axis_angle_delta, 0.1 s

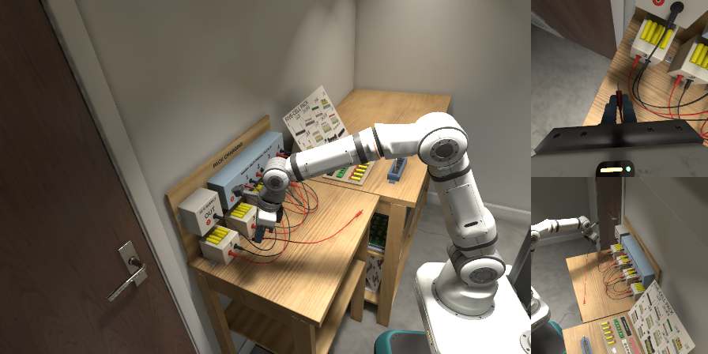R 651 12 160, 34 4 -94, 13 -99 0, 10. Base. Camera 454 681 821, 18 -81 -55, -98 -14 -12

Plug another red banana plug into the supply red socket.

position: 3.7 -0.9 1.5; rotation: 0.00 0.00 -1.00 10.0; gripper: 0.0
base: 0.0 0.0 0.0
